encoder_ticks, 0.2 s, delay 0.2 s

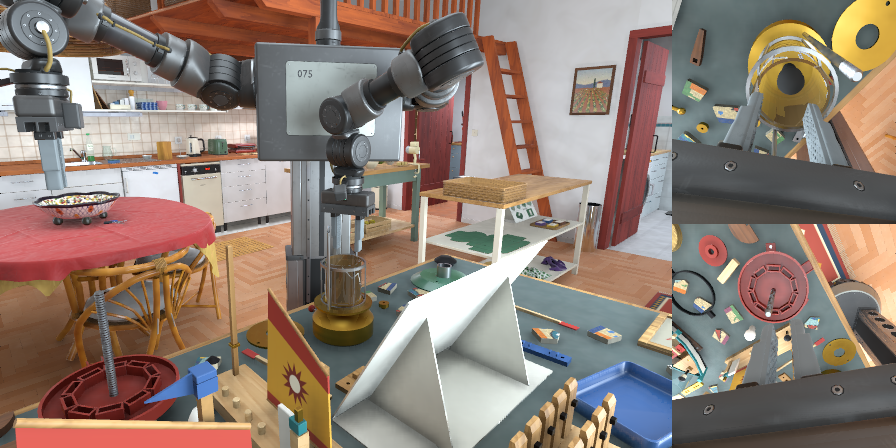R joints 130 56 -131 102 -78 20 27, 485 -438 403, 0 0 -100, -97 -23 0, 15. L joints 97 -11 -114 131 -66 -11 15, 276 42 220, -1 -1 -100, -55 -84 1, 41. Torso joints 907. Base. Camera 1167 -105 490, -96 13 -24, 14 99 0
3527,2680,554,3208,1159,2275,2355,15,3149,1919,746,3537,1296,1928,2221,41,907,0,0,2048

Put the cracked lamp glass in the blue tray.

3524,2673,555,3207,1159,2277,2360,15,3065,1922,684,3483,1299,1853,2166,41,907,0,0,2048
